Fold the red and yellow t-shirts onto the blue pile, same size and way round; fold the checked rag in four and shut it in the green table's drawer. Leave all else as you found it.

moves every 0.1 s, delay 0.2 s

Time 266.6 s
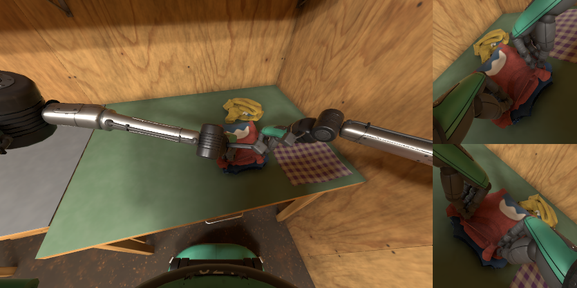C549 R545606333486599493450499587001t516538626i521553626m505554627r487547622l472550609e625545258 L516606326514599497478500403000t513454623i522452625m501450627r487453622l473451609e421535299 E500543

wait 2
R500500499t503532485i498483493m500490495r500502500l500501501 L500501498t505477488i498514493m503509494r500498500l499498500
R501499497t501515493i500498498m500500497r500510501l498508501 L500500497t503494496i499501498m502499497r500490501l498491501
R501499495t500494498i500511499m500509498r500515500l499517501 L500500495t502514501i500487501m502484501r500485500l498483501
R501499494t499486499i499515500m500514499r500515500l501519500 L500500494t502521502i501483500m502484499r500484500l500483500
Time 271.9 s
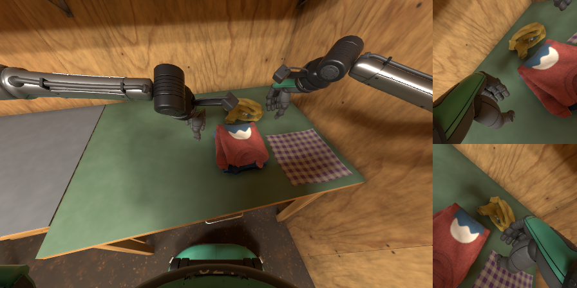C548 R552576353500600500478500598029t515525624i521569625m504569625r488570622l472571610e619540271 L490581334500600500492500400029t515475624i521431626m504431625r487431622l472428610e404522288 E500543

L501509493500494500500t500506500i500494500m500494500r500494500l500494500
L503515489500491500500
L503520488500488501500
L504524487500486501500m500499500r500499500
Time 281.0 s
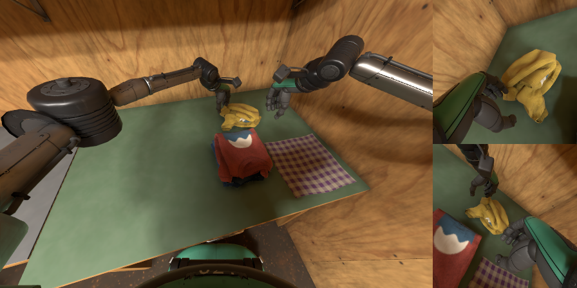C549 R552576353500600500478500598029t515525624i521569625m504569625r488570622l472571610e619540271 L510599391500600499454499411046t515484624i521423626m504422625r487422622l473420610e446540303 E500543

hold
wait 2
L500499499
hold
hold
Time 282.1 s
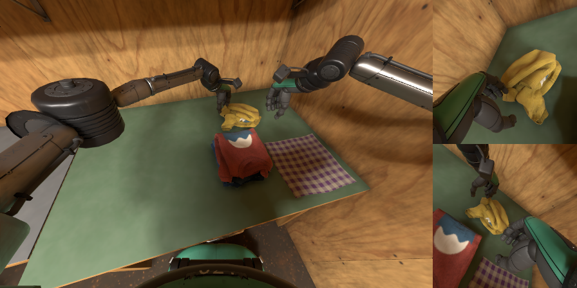C549 R552576353500600500478500598029t515525624i521569625m504569625r488570622l472571610e619540271 L510599390500600500454500411046t515484624i521423626m504422625r487422622l473420610e446540303 E500543

L504522488500503500500
L503525491500503500500
L502525494
L502523497
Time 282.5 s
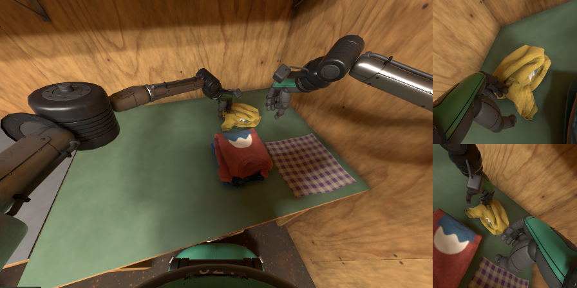C549 R552576353500600500478500598029t515525624i521569625m504569625r488570622l472571610e619540271 L512606386500600500451500413046t515484624i521423626m504422625r487422622l473420610e444542303 E500543

L501519499
L501514499
L500508499
hold
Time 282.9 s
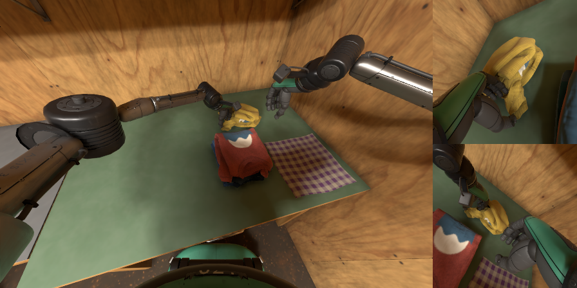C549 R552576353500600500478500598029t515525624i521569625m504569625r488570622l472571610e619540271 L513616384500600500449500414046t515484624i521423626m504422625r487422622l473420610e445547302 E500543

Li500499500
L500501500
Lm500501500
hold
L500501499
L500502500
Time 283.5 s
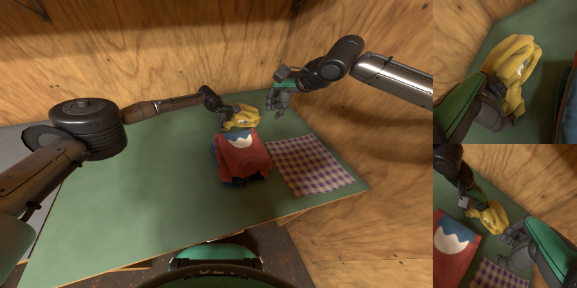C549 R552576353500600500478500598029t515525624i521569625m504569625r488570622l472571610e619540271 L513618384500600500449500414047t515484624i521422625m504422625r487422622l473420610e446549302 E500543

L500504500
L500505499
L500506499
L500507499i501499500
L500508499
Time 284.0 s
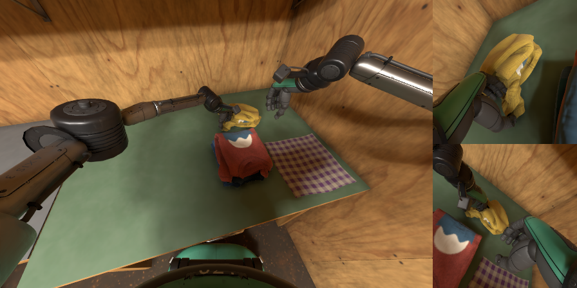C548 R552576353500600500478500598029t515525624i521569625m504569625r488570622l472571610e619540271 L513618385500600501449500414047t515484624i521422625m504422625r487422622l473420610e446549302 E500543

L500508499
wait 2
Li501498501m500499500
Lt500495500i500503501m500505500r500505500l500503500
Li500504501
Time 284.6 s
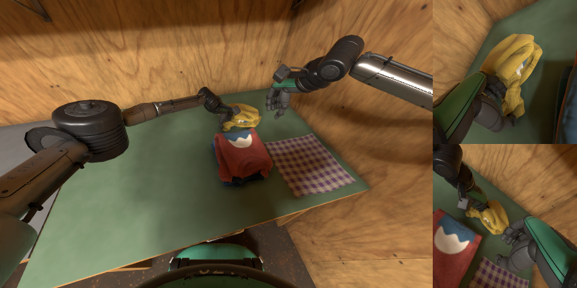C548 R552576353500600500478500598029t515525624i521569625m504569625r488570622l472571610e620540272 L513619385501600501449502414046t515484624i521423625m504423625r487422622l473420610e446550302 E500543

L500508498498500501500t500495500i500504500r500505500
Lt500496500i500505500m500505500r500505500l500503500
L499508497t500496500m500505500r500505500
Lt500496500m500505500r500505500l500503500
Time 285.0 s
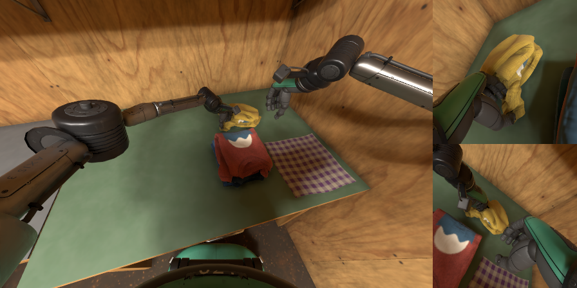C548 R552576353500600500478500598029t515525624i521569625m504569625r488570622l472571610e619540271 L513619385501600502449502414038t515479624i520426625m504427625r487427622l473423610e446550302 E500543

Lt500496500i501504500m500505500r500505500l500503500
Lt500496500i501504500m500505500r500505500l500504500
Lt500495500i500504500m500506500r500505500
Lt500495500m500506500r500505500l500504500
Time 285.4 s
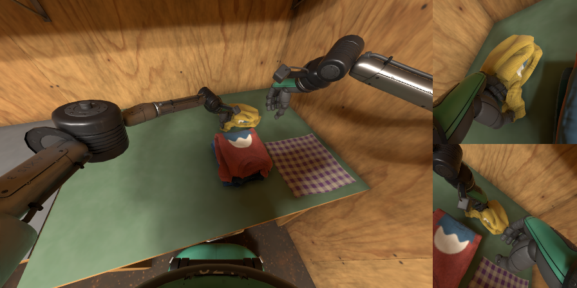C548 R552576353500600500478500598029t515525624i521569625m504569625r488570622l472571610e619540271 L513619385501600502449502414030t515475625i521429625m504431626r487434622l473427610e446550302 E500543

Lt500495500i500504501m500506500r500505500l500505500
Lt500495500m500506500r500505500l500505500
Lt500495500i500505500m500506499r500505500l500506500
Lt500495500i500507500m500507499r500505500l500506499
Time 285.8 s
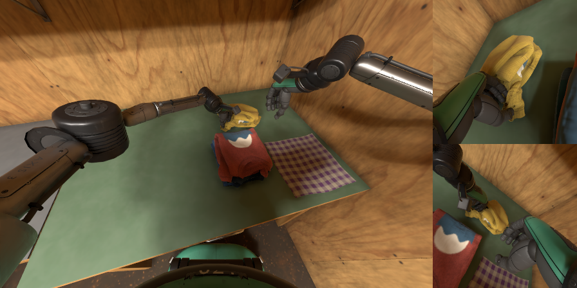C548 R552576353500600500478500598029t515525624i521569625m504569625r488570622l472571610e619540271 L513619385501600502449502414021t515470625i521431626m504436626r487440622l473432610e446550302 E500543

Lt500495500i500502500m500507499r500505500l500506499
Lt500494500m500506500r500506500l500506500
Lt500493499m500506499r500506500
Lt501493499m500506499r500506500l500505500
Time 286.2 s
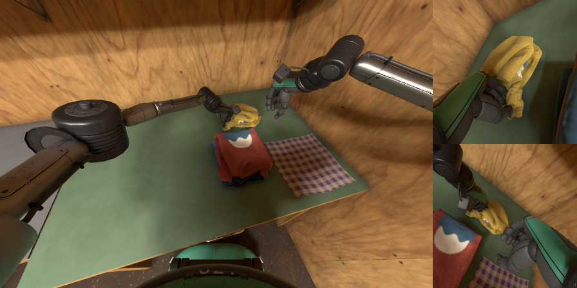C548 R552576353500600500478500598029t515525624i521569625m504569625r488570622l472571610e619540271 L513618385501600501449502414012t515465625i521433626m504443626r487446622l473439609e446549302 E500543

Lt501492499m500506499l500506500
R500500501 Lm500506500l500505500
Lt501493499m500506499l500505500
Lm501502499r500498500
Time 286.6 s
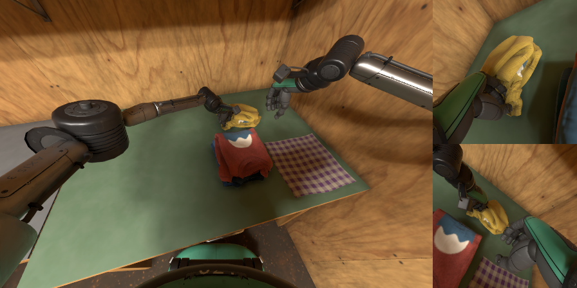C548 R552576353500600500478500598029t515525624i521569625m504569625r488570622l472571610e619540271 L513618385501600501449502414005t515460625i521433626m504447626r487453622l472446609e446550302 E500543

Lt501486495i500508498m501505497r500495500l500498500
Lt503474489i500515496m501509495
Lt504467483i499519494m501512494
hold
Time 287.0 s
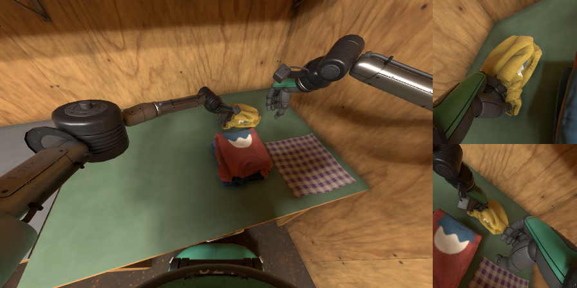C548 R552576353500600500478500598029t515525624i521569625m504569625r488570622l472571610e619540271 L513619385501600501449502414002t515458625i521434625m504447627r487450622l472448609e446550302 E500543

hold
L497505499t503472485i500515495
L496500499
L494494500
L494487501e494490502
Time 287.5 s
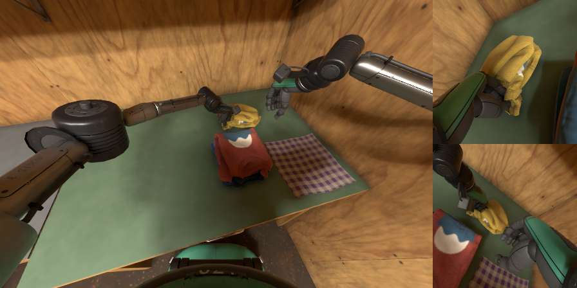C548 R552576353500600500478500598029t515525624i521569625m504569625r488570622l472571610e619540271 L513618385501600501449501414000t516454624i521437625m503446627r487448622l472446609e446549302 E500543

L493482502e492487502
L491480502
L490482501500499500500
L489482501500498500500
